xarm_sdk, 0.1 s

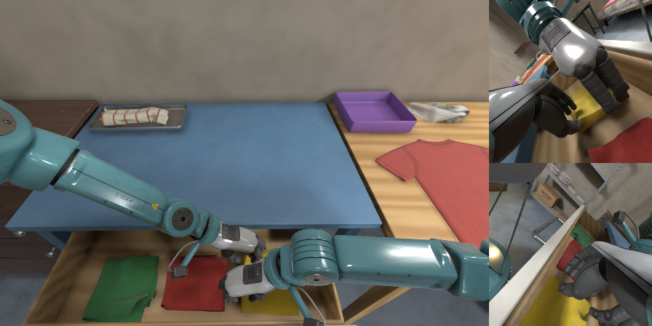R 326 3 717, 0 3 -100, 6 100 3, 22, tips 15 28 125, 21 65 125, 4 66 125. L 409 -2 717, 1 -14 -99, -7 99 -14, 22, tips 15 -28 124, 21 -66 125, 4 -65 125. Base. Head 0 46. Camera 187 0 1272, 70 0 -72, 0 -100 0
right.set_servo_cartesian([326.4, 2.6, 716.8, 178.1, 0.1, 176.5])
right.set_gripper_position(199)
right.move_thumb(15.3, 28.1, 124.5)
right.move_index(21.2, 65.2, 125.3)
right.move_middle(4.2, 65.9, 124.7)
left.set_servo_cartesian([408.6, -1.6, 716.5, -171.8, -0.3, -175.7])
left.set_gripper_position(197)
left.move_thumb(15.0, -28.1, 123.8)
left.move_index(21.2, -65.7, 125.1)
left.move_middle(4.0, -65.0, 124.7)
base.move(0.0, 0.0, 0.0)
head.move(0.1, 45.7)

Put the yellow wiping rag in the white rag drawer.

right.set_servo_cartesian([326.7, 5.1, 724.7, 178.1, -0.4, 176.1])
right.move_thumb(15.3, 28.6, 124.3)
right.move_index(21.3, 66.0, 124.9)
right.move_middle(4.2, 66.5, 125.1)
left.set_servo_cartesian([408.3, 1.5, 724.7, -171.8, -0.3, -175.8])
left.set_gripper_position(198)
left.move_thumb(14.6, -27.3, 124.2)
left.move_index(21.2, -65.7, 125.2)
left.move_middle(4.0, -64.9, 124.8)
base.move(0.0, 0.2, 0.0)
